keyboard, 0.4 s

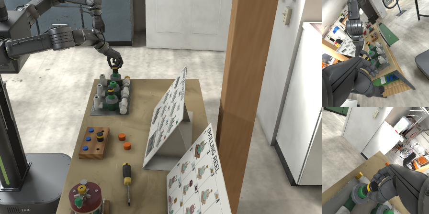R -239 870 1654, 0 100 0, 99 0 13, 21, tips 13 21 104, 20 55 105, 5 55 105, -9 36 47, -18 35 43. L -357 793 1859, 1 100 0, -29 0 96, 31, tips 13 -17 105, 20 -61 105, 6 -61 105, -9 -34 55, -18 -32 50. Base. Camera 995, 0 56 83, 100 -1 0

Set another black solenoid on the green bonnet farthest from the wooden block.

R> d1 r1 q2 z5 thumb -1 -13 3 index 1 9 2 middle 0 7 2
